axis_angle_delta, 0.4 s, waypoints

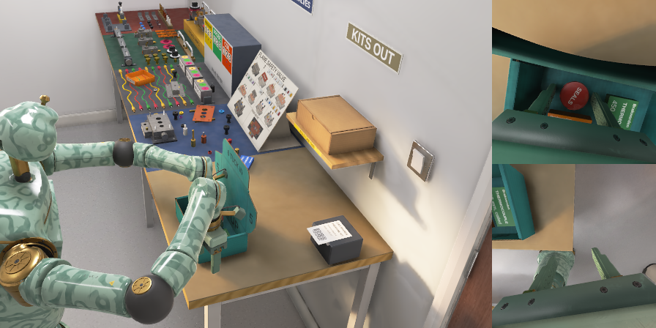R 517 -244 998, 1 1 -100, 20 -98 0, 66. L 649 51 869, 26 0 -97, -1 -100 0, 66. Base. Camera 217 -1104 1907, 35 75 -56, 92 -39 4

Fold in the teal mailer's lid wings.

right position: 6.0 2.5 2.1; rotation: 0.42 -0.22 0.88 28.3; gripper: 6.6
left position: -2.6 0.7 8.2; rotation: -0.22 -0.01 -0.98 2.7
base: 0.0 0.0 0.0
